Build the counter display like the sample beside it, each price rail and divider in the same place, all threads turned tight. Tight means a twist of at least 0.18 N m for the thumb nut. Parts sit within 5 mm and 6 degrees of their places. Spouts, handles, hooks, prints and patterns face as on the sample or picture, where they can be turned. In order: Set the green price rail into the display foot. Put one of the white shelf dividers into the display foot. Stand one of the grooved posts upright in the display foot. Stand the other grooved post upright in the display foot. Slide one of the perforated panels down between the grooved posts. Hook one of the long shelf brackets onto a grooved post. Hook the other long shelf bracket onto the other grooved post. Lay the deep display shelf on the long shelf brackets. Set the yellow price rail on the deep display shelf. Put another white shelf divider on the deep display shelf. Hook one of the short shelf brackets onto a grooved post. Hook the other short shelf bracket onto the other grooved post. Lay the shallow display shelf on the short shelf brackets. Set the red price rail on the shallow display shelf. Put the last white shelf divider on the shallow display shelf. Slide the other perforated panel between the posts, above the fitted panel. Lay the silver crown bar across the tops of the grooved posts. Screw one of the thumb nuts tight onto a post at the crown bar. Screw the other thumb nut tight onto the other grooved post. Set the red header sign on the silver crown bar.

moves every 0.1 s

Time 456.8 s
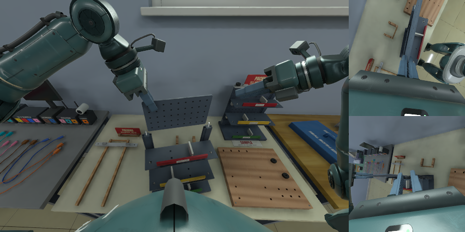C542 R554548329439564548579551534020e614576272 L488554319533594506516501401002e403534301 E500542

L503511501
L503514501
L501513500
L500511500
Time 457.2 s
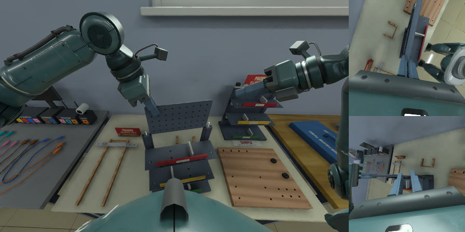C542 R554548329439564548579551534020e614576272 L489559319533594506516501401002e403536301 E500542

L500509500
L500505500500500500500
hold
hold
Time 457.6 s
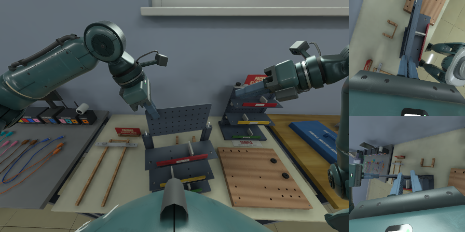C542 R554548329439564548579551534020e614576272 L489561319533594506516501401002e403538301 E500542

L500508500
L500519501
L499530501
L499537500
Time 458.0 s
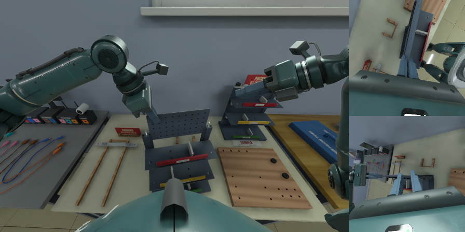C542 R554548329439564548579551534020e614576272 L489569320533594506516501401002e401542300 E500542

L499541500
L500540500
L500532500
L500524500
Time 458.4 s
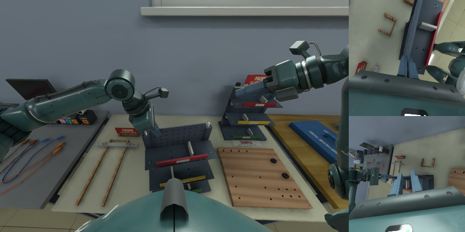C542 R554548329439564548579551534020e614576272 L489586320533594506516501401002e400551297 E500542

L500517500
L500512500
L500506500
hold
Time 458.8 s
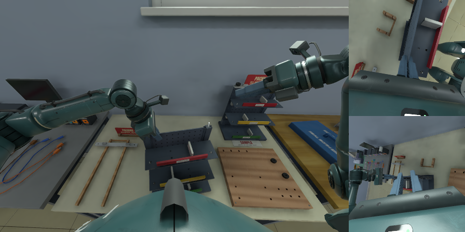C542 R554548329439564548579551534020e614576272 L489591320533594506516501401002e399553297 E500542

hold
L500500500
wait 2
L500500500500500501515
hold
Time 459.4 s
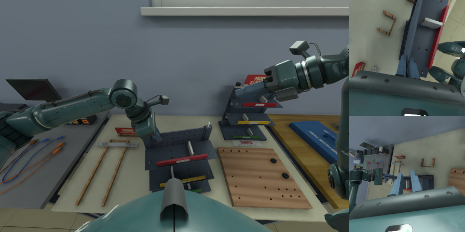C542 R554548329439564548579551534020e614576272 L489591320532594506516501401011e400553297 E500542

L500500500500500500500
hold
hold
hold
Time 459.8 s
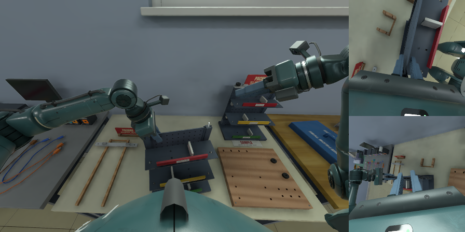C542 R554548329439564548579551534020e614576272 L489591320533594506516501401017e400553297 E500542

L497492500e496492499
L493483499500500500529
L491474498
L488469498
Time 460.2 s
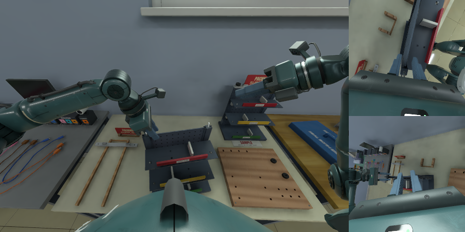C542 R554548329439564548579551534020e614576272 L486582319533594506516501401033e398549296 E500542

L481467498500501501500
L473471497499502502500
L465484499498503503500
L460500503498504504500
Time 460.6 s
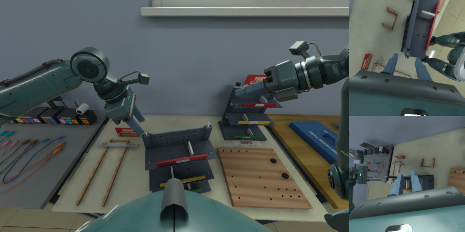C542 R554548329439564548579551534020e614576272 L473573319530595504512500401046e391544292 E500542

L458516508498504505500
L458528511498504506500
L460535513499503506500
L463536515500503506500
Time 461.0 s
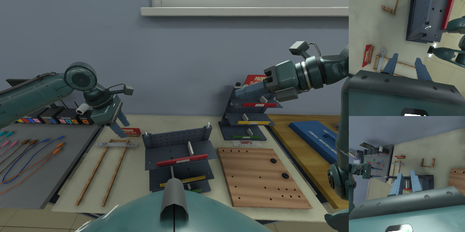C542 R554548329439564548579551534020e614576272 L455585324522598500507499400046e383547283 E500542

L465538516500503505500
L467539517499503505500e495507491
L468539518500502505500e498506495
L469539520500502505500e499507497
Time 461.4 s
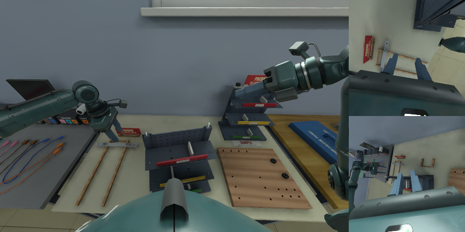C542 R554548329439564548579551534020e614576272 L441602332515599499503498400046e381550279 E500542

L470539521500502504500
L472539522501502504500
L472539522501502504500
L473539524501502504500
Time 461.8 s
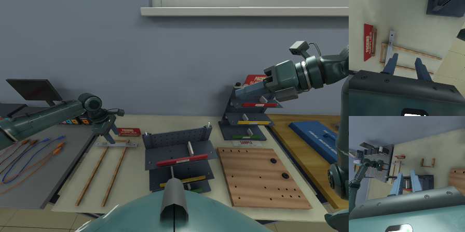C542 R554548329439564548579551534020e614576272 L429619342509600498499499400046e383555280 E500542

L473539524500501504500
L474539525501501504500
L475538526501502503500
L475538525501502503500
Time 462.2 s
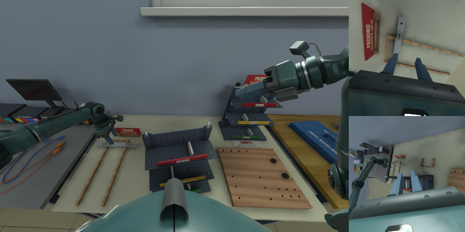C542 R554548329439564548580550534020e614576272 L417636353505600498497498400046e389561285 E500542

L478535523501501504500
L482531520
L488523515501501502500
L493516510501501502500
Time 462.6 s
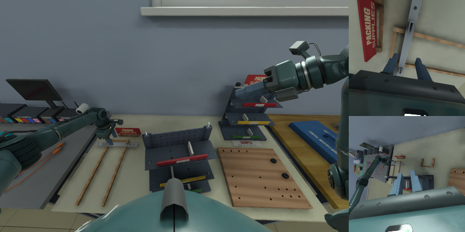C542 R554548329439564548580550534020e614576272 L410649360501600499495499400046e398567291 E500542

L497508505
hold
hold
hold
hold
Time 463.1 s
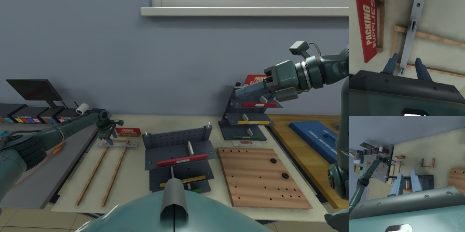C542 R554548329439564548579551534020e614576272 L410650361500600499495499400046e400568292 E500542

L501508501
L501517502501499500500
L501523501
L500524501501500500500
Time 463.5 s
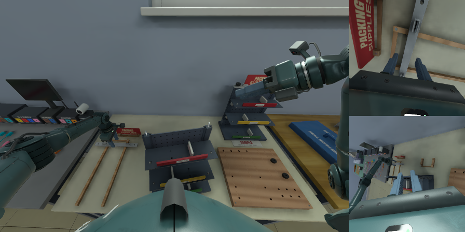C542 R554548329439564548579551534020e614576272 L410658362500600500496500400046e404571293 E500542

L501520500
L501513500
L500507500
hold
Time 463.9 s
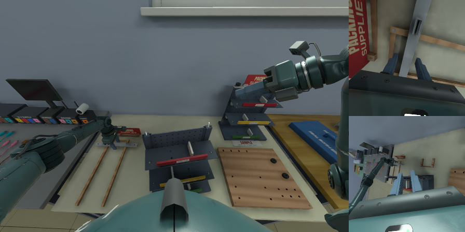C542 R554548329439564548579551534020e614576272 L410663362500600501496501400046e409575294 E500542

hold
L500500500500500500460
L500500500500500500460
L500500500500500500460
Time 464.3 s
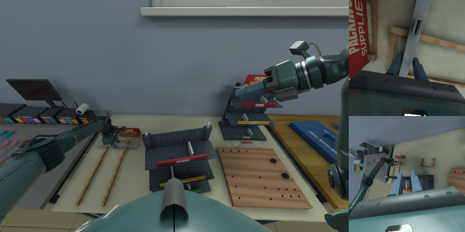C542 R554548329439564548579551534020e614576272 L410663362500600501496501400028e409575294 E500542

L500500500500500500467
hold
hold
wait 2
L500490500e491492499
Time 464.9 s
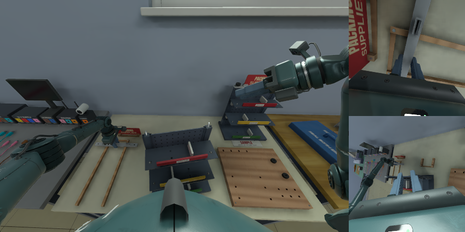C542 R554548329439564548579551534020e614576272 L410663362500600501496501400022e409575294 E500542

L501480500
L509469497500499500500
L519462494500498499500
L527458491500497499500
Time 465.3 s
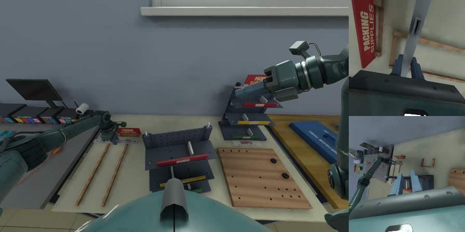C542 R554548329439564548579551534020e614576272 L414651360500600501497501400022e400568291 E500542

L532457490499497498500
L535458489499497498500
L536459490499497498500e493483501
L536459490
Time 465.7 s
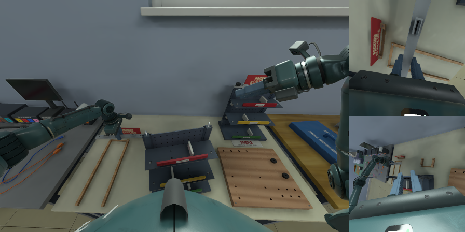C542 R554548329439564548579551534020e614576272 L429632356502600501502501400022e394561290 E500542

L536459490499498499500
L536458490500498499500
L536458491500498499500
L535458491
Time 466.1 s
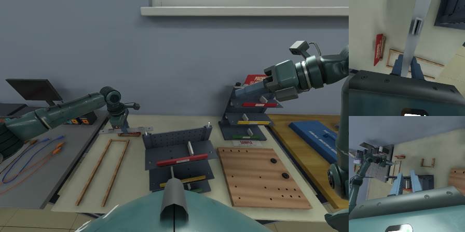C542 R554548329439564548579551534020e614576272 L444614351503600501505501400022e395555292 E500542

L535459491499499499500
L536459490499498499500
L536460489e515483515
L537461489500499500500
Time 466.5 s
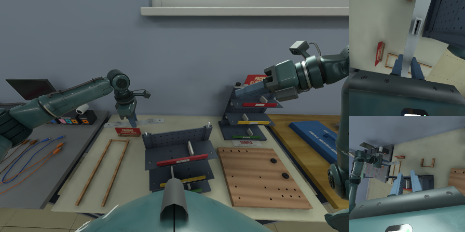C542 R554548329439564548579551534020e614576272 L459596346504600500507500400022e400549298 E500542

L538463488
L539465486500499501500
L540468483500498501500
L543472481500498500500e527479515
